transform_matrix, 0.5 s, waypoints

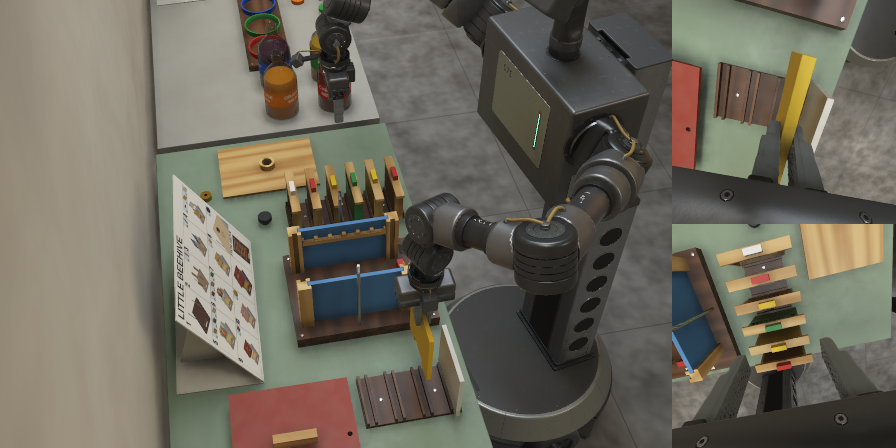R 448 -282 1090, 0 0 -100, -18 -98 0, 70. L 473 280 978, 0 0 -100, -99 17 0, 9. Base. Camera 958 1213 2382, -21 -65 -73, -94 35 -3
right matrix: 0.984 -0.177 0.003 0.448 -0.177 -0.984 -0.002 -0.282 0.003 0.002 -1.000 1.090; gripper: 0.070
left matrix: -0.167 -0.986 0.000 0.473 -0.986 0.167 -0.001 0.280 0.001 0.000 -1.000 0.978; gripper: 0.009
base: 0.000 0.000 0.000

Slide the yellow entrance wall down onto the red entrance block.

right matrix: 0.984 -0.177 0.003 0.449 -0.177 -0.984 -0.002 -0.282 0.003 0.001 -1.000 1.089
left matrix: -0.176 -0.984 0.000 0.447 -0.984 0.176 0.000 0.173 0.001 0.000 -1.000 1.069; gripper: 0.000
